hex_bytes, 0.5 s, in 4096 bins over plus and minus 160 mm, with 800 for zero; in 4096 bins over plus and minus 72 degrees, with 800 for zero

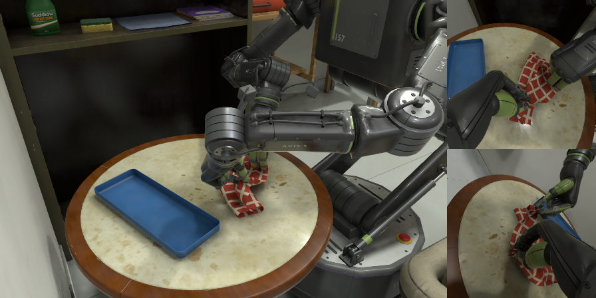R 91 484 749, 0 100 -1, -43 -1 -90, 0, tips 16 42 123, 24 55 125, 6 53 124, -10 43 56, -22 41 51. L 36 448 637, 54 79 28, 75 -30 -59, 0, tips 14 -40 125, 24 -50 126, 6 -52 126, -10 -43 56, -22 -42 51. Base. Camera 1087, 0 51 86, 100 1 0

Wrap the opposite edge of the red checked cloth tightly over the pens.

7656667B280780161BFFF8008008008008008008008008008008008008008008009968DD8E58856D9911FFF800800800800800800800800800800800800800800800800800800
